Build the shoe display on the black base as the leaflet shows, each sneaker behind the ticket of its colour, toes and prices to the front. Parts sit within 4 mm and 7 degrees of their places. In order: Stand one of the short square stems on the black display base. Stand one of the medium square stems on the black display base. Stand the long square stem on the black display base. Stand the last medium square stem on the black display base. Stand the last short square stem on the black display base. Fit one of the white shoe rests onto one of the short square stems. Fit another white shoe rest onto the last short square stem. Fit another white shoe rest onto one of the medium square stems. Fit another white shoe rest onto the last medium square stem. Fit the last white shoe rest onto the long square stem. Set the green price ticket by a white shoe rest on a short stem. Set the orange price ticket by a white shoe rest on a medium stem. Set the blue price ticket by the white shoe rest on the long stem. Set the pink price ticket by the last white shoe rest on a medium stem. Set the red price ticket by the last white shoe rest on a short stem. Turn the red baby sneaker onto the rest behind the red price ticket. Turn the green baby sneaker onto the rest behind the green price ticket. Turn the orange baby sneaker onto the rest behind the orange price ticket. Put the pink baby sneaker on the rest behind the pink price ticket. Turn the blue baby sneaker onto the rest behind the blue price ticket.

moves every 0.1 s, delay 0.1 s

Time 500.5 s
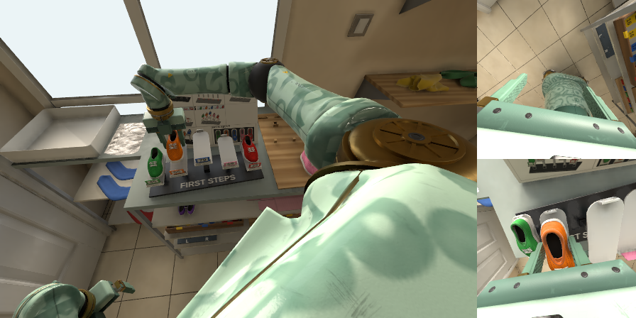C549 R445606359500600501598500520046e517547351 L411662251500600500565500576110e455614195 E450549

hold
hold
R501498500
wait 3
R500508501500501500500
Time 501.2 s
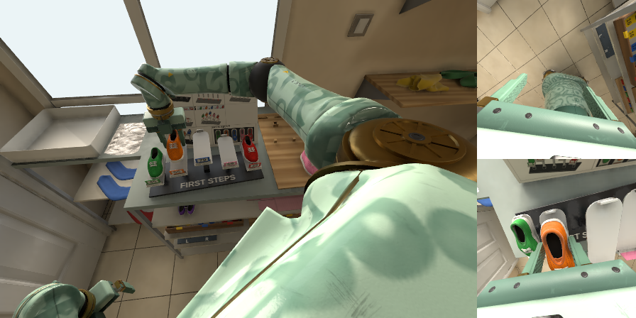C549 R445606359500600501598500520046e518546351 L411662251500600500565500576110e455614195 E450549

R499515502500502499500
R499516501
R500513501500501500500
R500509501
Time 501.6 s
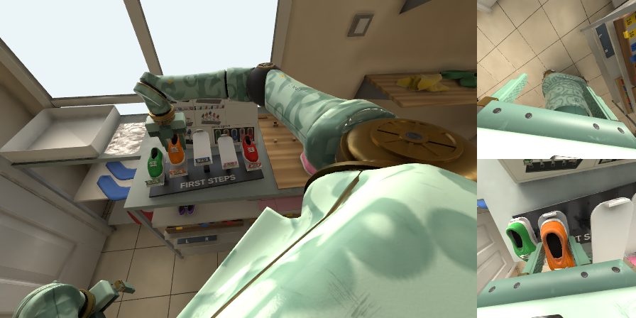C549 R445611359501600500598499518046e516549350 L411662251500600500565500576110e456614195 E450549

R500506501
R500505501
R500504501
R500503501
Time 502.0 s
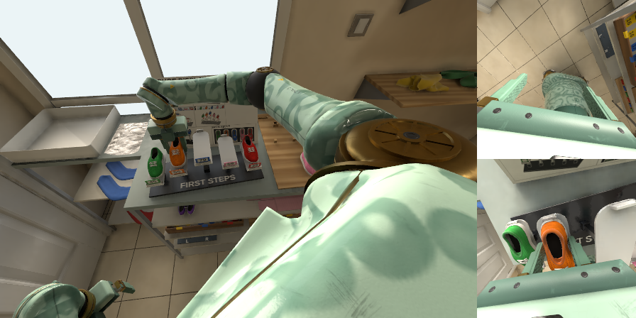C549 R445615360501600500598499517046e516551350 L411662251500600500565500576110e456614195 E450549

R501502500500500500514
hold
R500500500
hold
